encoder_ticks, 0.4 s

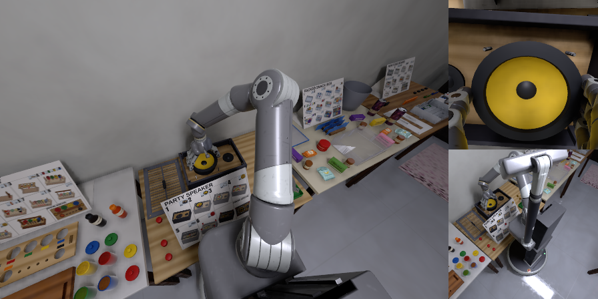R joints 28 47 46 107 -62 55 -65, 583 61 177, 0 -1 -100, -6 100 -1, 152, tips 0 -86 177, 30 89 179, 0 95 175, -30 90 178. Torso joints 815. Base. Camera 13 132 940, 61 -21 -77, -32 -95 0
2372,2583,2569,3267,1345,2673,1310,152,0,-86,177,30,89,179,0,95,175,-30,90,178,815,0,0,2048

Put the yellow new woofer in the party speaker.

2347,2622,2532,3265,1320,2625,1350,143,0,-50,183,30,71,184,0,79,180,-30,71,184,815,0,0,2048
